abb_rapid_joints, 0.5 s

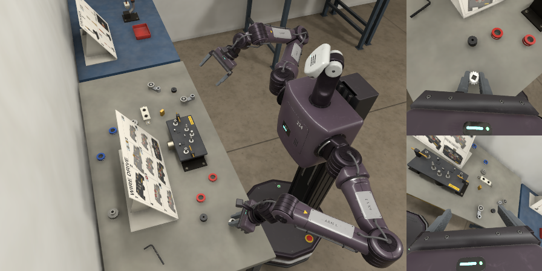R joints 85 134 -43 142 -70 21 -99, 324 -429 245, 68 -7 -73, 39 -82 43, 110. L joints 89 80 -91 130 -54 -7 -82, 460 199 50, 44 -37 -82, -64 -77 1, 21. Torso joints 669. Base. Camera 745 665 1224, -21 -60 -77, -94 33 0
T_ROB_R: MoveAbsJ [84.5,134.0,-42.6,142.1,-70.3,21.3,-99.3], vmax, fine, tool0;
T_ROB_R: g_MoveTo 110.0;
T_ROB_L: MoveAbsJ [89.3,79.6,-90.9,130.1,-54.1,-6.8,-81.8], vmax, fine, tool0;
T_ROB_L: g_MoveTo 20.9;
Set_torso [669.4];
Set_base [0.0,0.0,0.0];

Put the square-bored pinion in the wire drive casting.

T_ROB_R: MoveAbsJ [84.5,134.0,-42.2,142.0,-70.5,21.6,-99.3], vmax, fine, tool0;
T_ROB_L: MoveAbsJ [98.9,60.3,-87.6,128.4,-63.2,-3.8,-66.8], vmax, fine, tool0;
T_ROB_L: g_MoveTo 0.0;
Set_torso [667.8];
Set_base [0.1,-0.1,0.0];
